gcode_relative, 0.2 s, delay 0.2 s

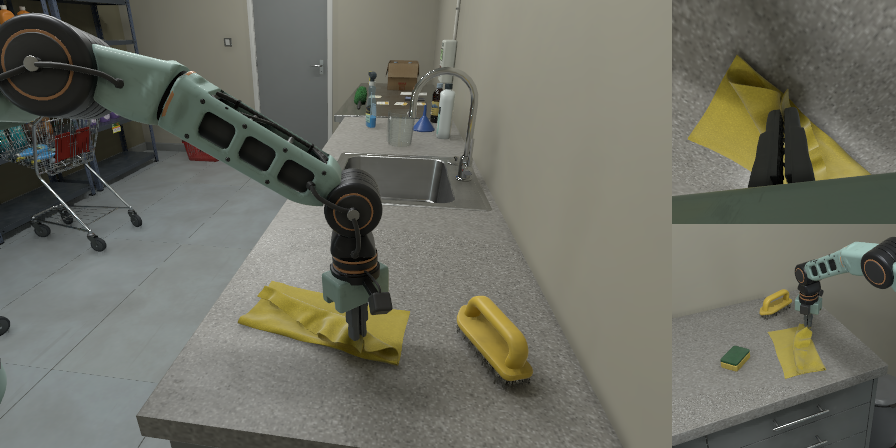R 757 154 29, 6 -3 -100, -73 -68 -2, 2. Camera 797 -339 464, -14 89 -43, 99 15 0

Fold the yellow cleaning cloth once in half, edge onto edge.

G91 G1 X18.4 Y25.1 Z-21.5 A-2.3 B-2.9 C10.6 S3.4
